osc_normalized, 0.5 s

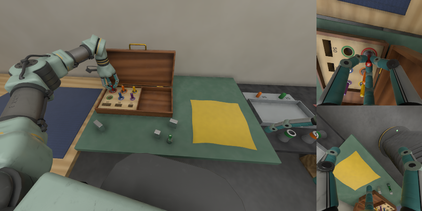R 336 -332 1058, 0 0 -100, -50 87 0, 142, tips 0 -82 147, 71 41 147, -71 41 147. L 592 441 913, 0 1 -100, 63 77 0, 8, tips 0 11 147, 12 -6 147, -10 -6 146. Base. Head 15 48. Camera 102 20 1388, 64 17 -75, 25 -97 0

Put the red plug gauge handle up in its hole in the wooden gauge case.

[0.003, 0.000, -0.001, 0.000, 0.000, 0.000, -1.00, 0.000, 0.000, 0.000, 0.000, 0.000, 0.000, 0.000, 0.000, 0.000, -0.007, -0.024, 0.135, 0.000, 0.000, 0.000, 0.70, -0.006, 0.143, 0.042, 0.162, -0.086, 0.072, -0.149, -0.093, 0.072, 0.000, 0.000, 0.000, 0.000, 0.000]
